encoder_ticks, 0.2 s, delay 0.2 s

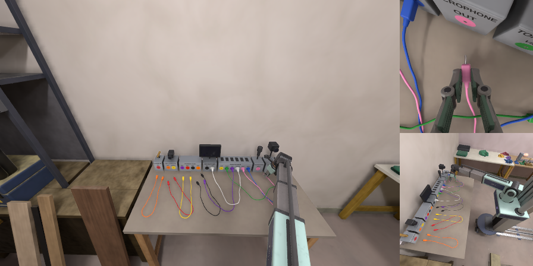R joints 27 86 154 146 15 -74 -53, 793 -312 894, 29 13 -95, 40 -92 0, 13. Torso joints 677. Base. Camera 45 172 1691, 86 2 -50, 2 -100 0
2353,3023,154,146,2219,1206,1442,13,677,0,0,2048

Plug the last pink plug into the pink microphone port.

2312,3022,148,140,2155,1260,1700,0,677,0,0,2048
